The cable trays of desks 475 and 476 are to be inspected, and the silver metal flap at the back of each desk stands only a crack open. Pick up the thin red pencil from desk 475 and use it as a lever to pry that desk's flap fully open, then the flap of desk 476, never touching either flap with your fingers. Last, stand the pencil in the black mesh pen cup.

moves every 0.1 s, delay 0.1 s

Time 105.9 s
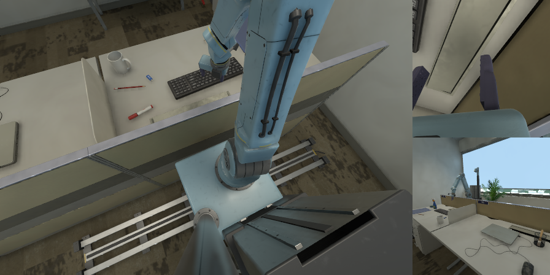C567 R516626371510599514592497461072e526512314

hold
R494502502500501501500
R484506504499504503500
R472511508498507505500
R463515511498509506500
R456518512498510507500
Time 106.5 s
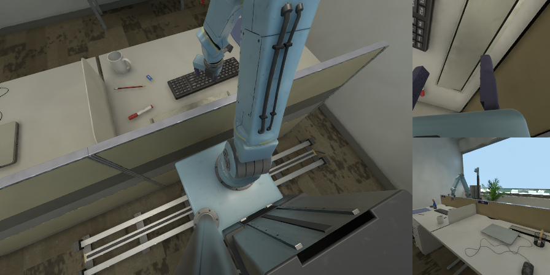C567 R507629373505599512589501454072e523514319

R454518512497511507500
R454518513496512507500
R454518513496512508500
R454518512497511508500
R455518512497511507500
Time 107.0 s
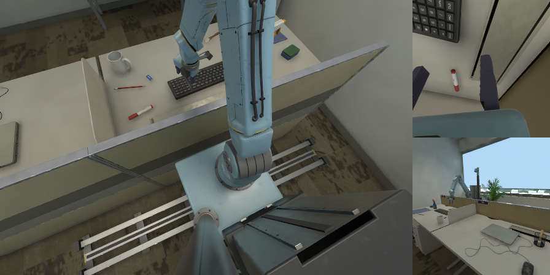C567 R482639380494600505576508436072e514522335

R454518513496511507500
R454518513495511507500
R455517512495511507500
R455518513495511507500
R455518513495511506500
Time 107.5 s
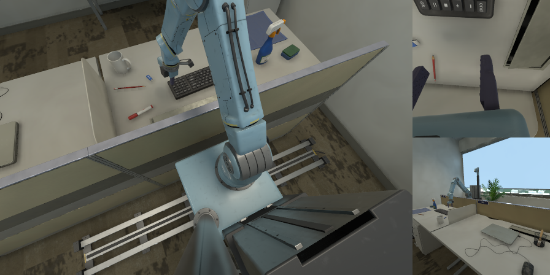C567 R456649386482598499560510420072e503535348

R454518513495511506500
R454517512494511506500
R455517513494511506500e477531514
R455517513494510506500e476532513
R456517512494510506500
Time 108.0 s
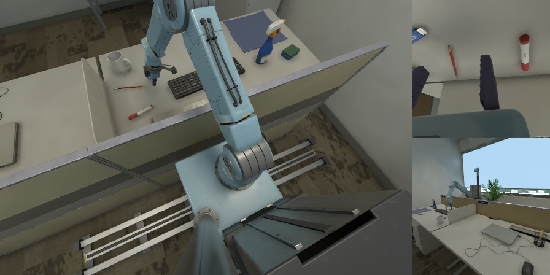C567 R431659393470595492541506409072e491551358

R462515511494509505500
R470512508495507504500
R482506506498505502500
R493502503500502501500
hold
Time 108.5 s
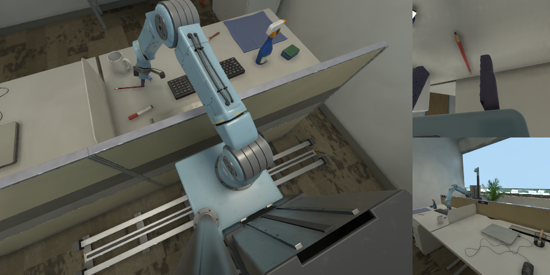C567 R415665397463592489528500404072e482566362

hold
R499500500500500500488
R491503502500503497500
R481507505501506494466
R470511507502508491500
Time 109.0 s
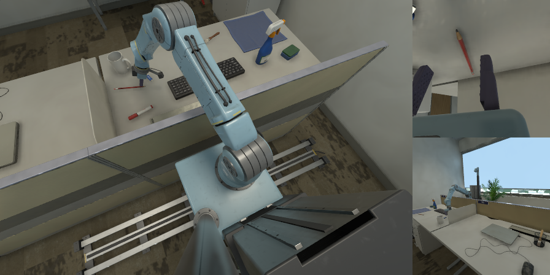C567 R412666398465593490525499403060e480567362

R465513508502510490474
R470517506502509492500
R481521505502506494500
R491519504
R497514502
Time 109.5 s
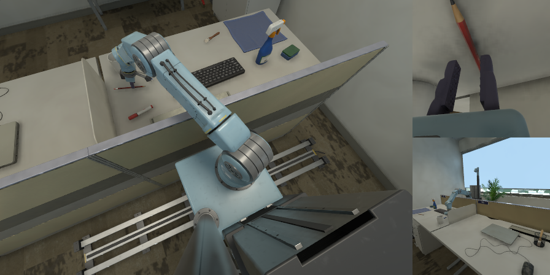C567 R398675401478597497512500401027e462583354

R500507501
R500502500
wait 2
R500501501500500500490
R500501502500500500473
R500500502
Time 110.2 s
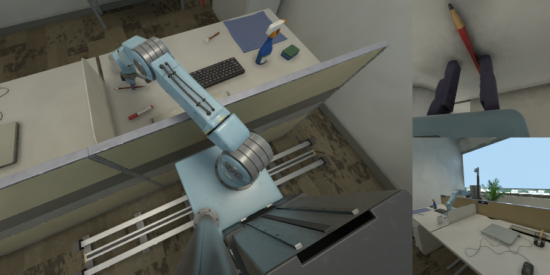C567 R398677402478597498512500401027e461587354

hold
hold
hold
hold
hold
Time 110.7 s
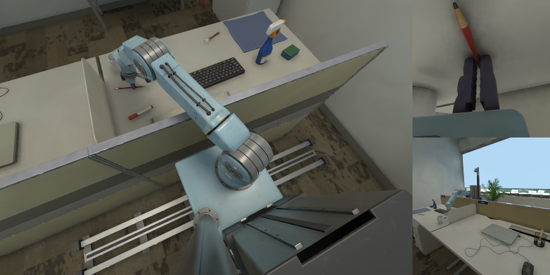C567 R398677402478597498512500401006e461587354

R503489499
R506478497502498500500
R507475495507494499500
R506482493511489498500
R506488493513487498500
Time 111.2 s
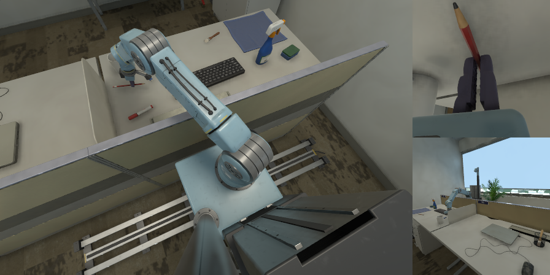C567 R400670401478598501516505401006e462578352

R506491494513487498500
R505492493513487498500
R505492494513487499500
R504491493513487499500
R505492493513487499500
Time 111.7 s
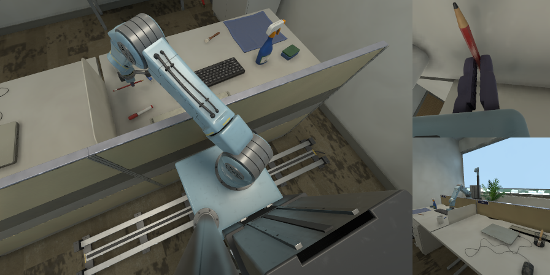C567 R403664397478596520539527412006e462565344

R505492492513486500500
R505492493512485501500
R505492494511484501500
R506492493510484502500
R506492493509484503500
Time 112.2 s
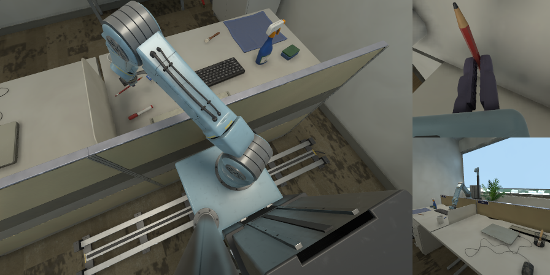C567 R406660394470589535560546435006e463556337

R506492493508484503500
R505493494508484503500
R505493493507483504500
R506494494507483504500
R507494495506483505500
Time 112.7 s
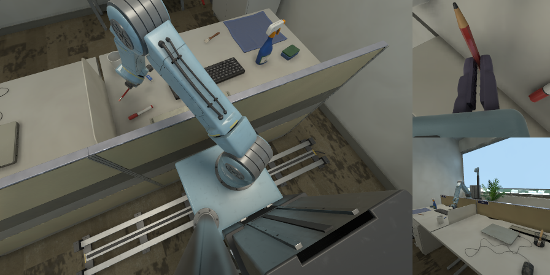C567 R409656390453580537573558465006e469549339

R506495493506483505500e525496520
R507495495505483505500e527498521
R507495495505483506500e527500522
R508495495504482506500e529502524
R508497496504482506500e530505525
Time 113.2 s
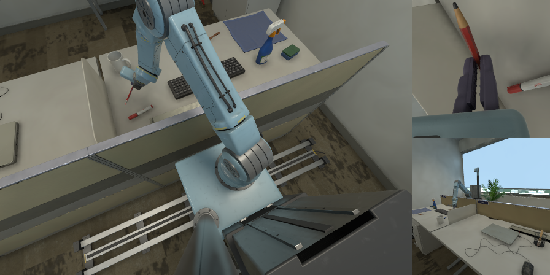C567 R412652387436571528573568496006e482547348

R508498497503483506500
R509498497503483506500
R509497497502482507500
R509498497502482507500
R510499498502482507500
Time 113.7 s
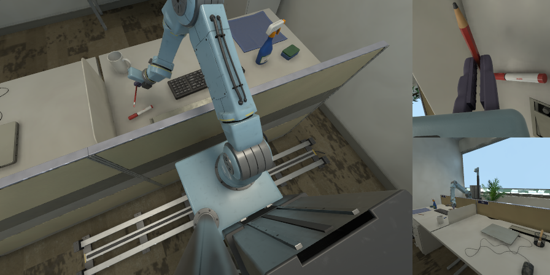C567 R418651385421561506560576526006e502553364

R510499498501483506500
R511500500500483506500
R511501499500482507500
R511501500500482507500
R512501500500482506500
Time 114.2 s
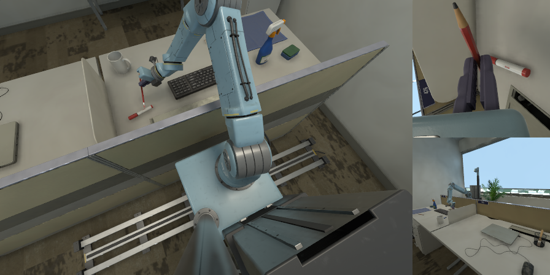C567 R423650384416551483540581543006e509558370

R513501501499482506500
R513502502499482506500
R513502502499482506500
R513502502498482506500
R512503503498484505500
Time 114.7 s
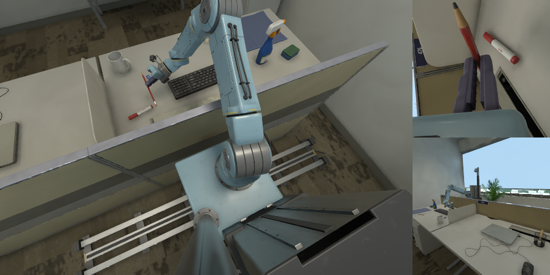C567 R430651385422541454514584552006e511567375

R510503502499487504500
R507501501499491503500
R504500501499495501500
hold
hold
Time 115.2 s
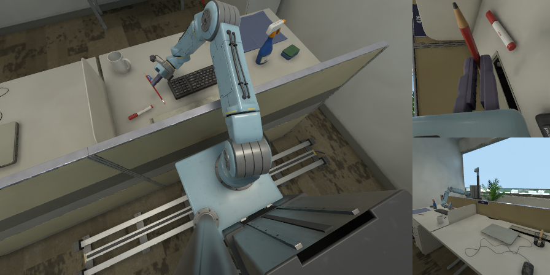C567 R435652386431535437498586551006e512575378

R502505499503500504500
R505510497505499507500
R509514495506498508500
R511516492506498509500
R513517487504499506500
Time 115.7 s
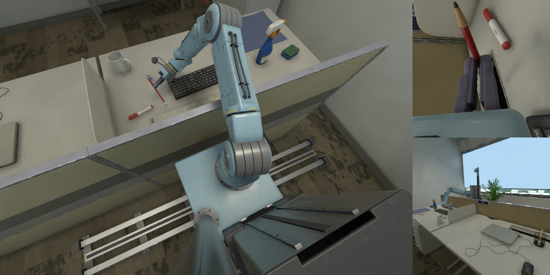C567 R437656385429534438490582556005e514578380

R513515484
R510507485499501497500
R507499490496501493500
R504492493493502490500
R502490493490502487500
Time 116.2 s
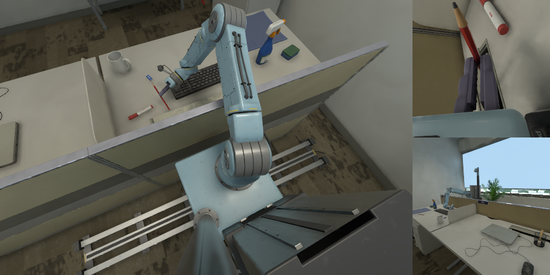C567 R443661378429534439489581557005e517577380

R502492493490503486500
R504496493492504485500
R506498493494507485500
R507499493495508485500
R508501493496508485500
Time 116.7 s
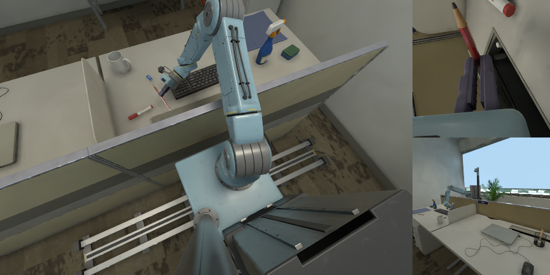C567 R445658375433543439516588545005e513568376

R509502493497508485500
R510503492497508485500
R511504491496508485500
R510505490496506486500
R509505490496505487500
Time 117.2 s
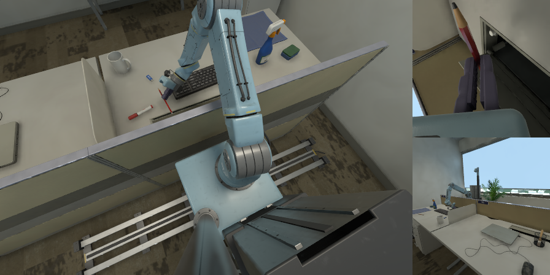C567 R450659371438557446546582535005e509559370

R508504492497504490500
R506503494498503493500
R504502496499501496500
R501500498499500498500
hold
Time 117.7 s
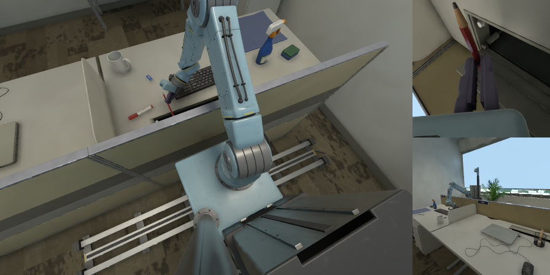C567 R453662367445565448561574528005e506555367

hold
R497495509502502499500
R495488520504505497500
R505478527507508496500
R518470526508509495500
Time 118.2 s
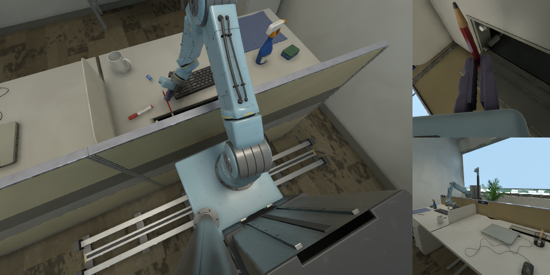C567 R452659371445568452564572528005e505553365

R529465521508509496500
R534465517508508496500
R537465515507507496500
R537464514507507495500
R536465513506507495500
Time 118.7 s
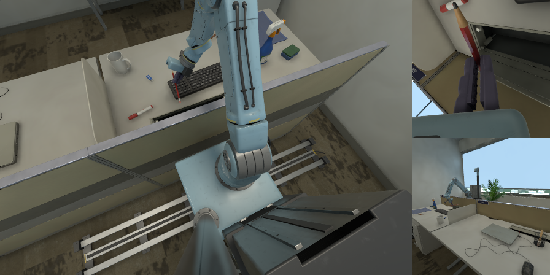C567 R467641383444578472573563527005e514535352

R538465512506508496500
R540467510507508496500
R541468508507507496500
R543470505506506496500
R545473502506507496500
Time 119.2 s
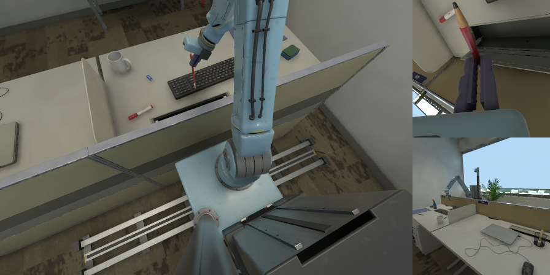C567 R489622389448585490581553523005e523522336

R546475498506507496500
R546476495505506496500
R548479492505505496500
R549481490505506497500
R548484487505505497500
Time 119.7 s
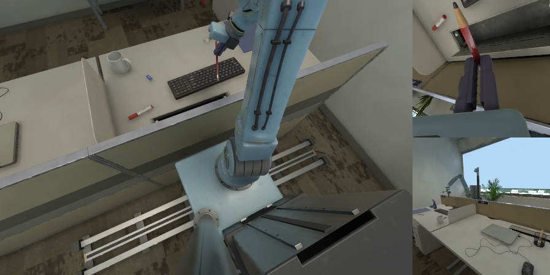C567 R514608388453588505587545519005e530514320

R548485486504505497500
R549486485504505497500
R549486485504505497500
R548485485504505497500
R548485485504505497500
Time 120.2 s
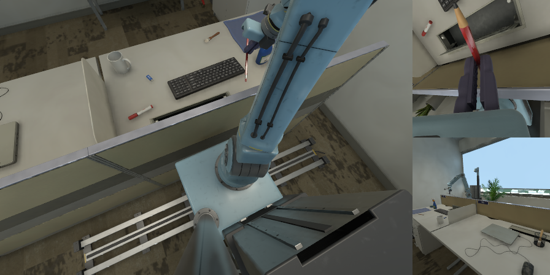C567 R541600380459590518591539513005e536510307

R549485485505505497500
R547486486504505497500
R540488488503504498500
R532491491503503498500
R518495495
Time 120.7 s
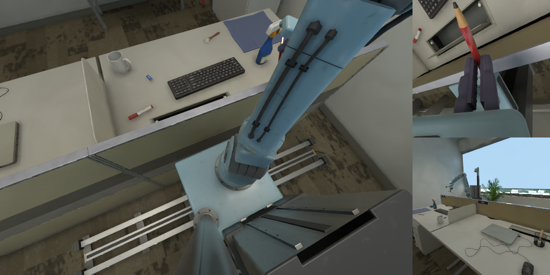C567 R567592373465589528594534508005e539509301

hold
hold
hold
hold
hold
Re500505496
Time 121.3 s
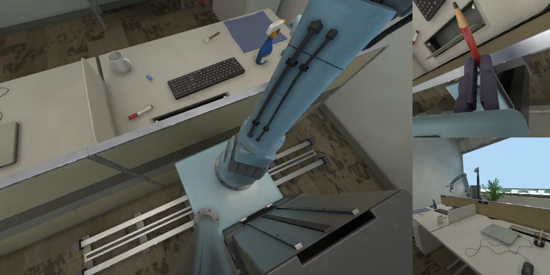C567 R571590371467589530594533507005e540509301

R500499500e499509494
Re498511494
Re498512494
Re498515494
Re498517493
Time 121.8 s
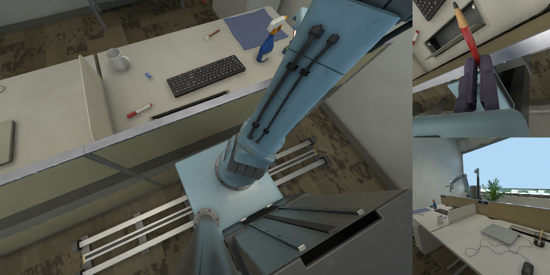C567 R571585371467589530594533507005e540509298

Re498519493
Re498520493
Re498520494
Re498520495
R500500500e498519496
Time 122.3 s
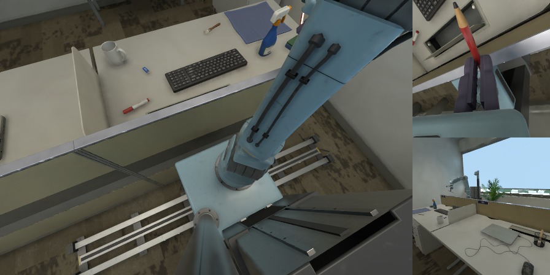C567 R571574371467589530594533507005e538508295

Re499518497
Re499516497
R500501500e499514498
R500501501e500512499
Re500509499
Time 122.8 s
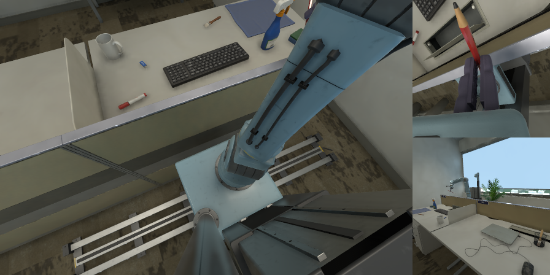C567 R571565371467589530594533507005e538508293

hold
hold
hold
hold
hold
B500500501
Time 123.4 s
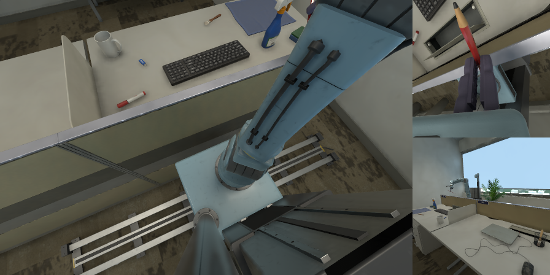C567 R571563371467589530594533507005e538508293

B500501505
B500501510
B500502515
B500503520
B500504525
